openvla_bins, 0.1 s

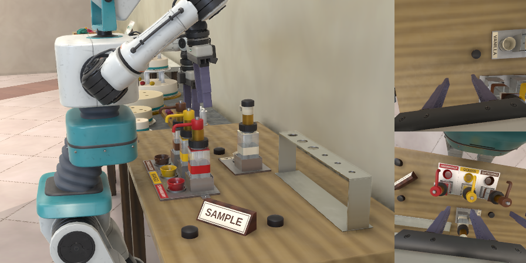R 21 -90 1551, 11 95 28, -23 -25 94, 60. L -18 -54 1870, 3 97 26, 35 23 -91, 69. Base. Camera 1364, -3 -97 -25

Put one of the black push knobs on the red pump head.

135 141 110 126 128 132 120 128 128 128 128 128 128 137 128 128 128
